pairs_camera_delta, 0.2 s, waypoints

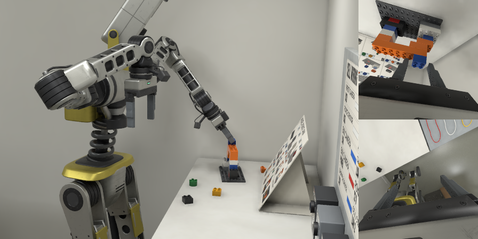R -110 -1 1492, -1 98 21, -41 19 -89, 110. L 218 80 2189, 58 79 18, 0 -22 98, 50. Base. Camera 687, 1 -98 -21

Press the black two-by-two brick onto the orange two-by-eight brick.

R: position x=+0 y=+0 z=+0 | L: position x=-2 y=-19 z=-11 rotation rx=-0.1 ry=-0.1 rz=+0.4 | base forward=-1 left=+0 turn_left=+0.0
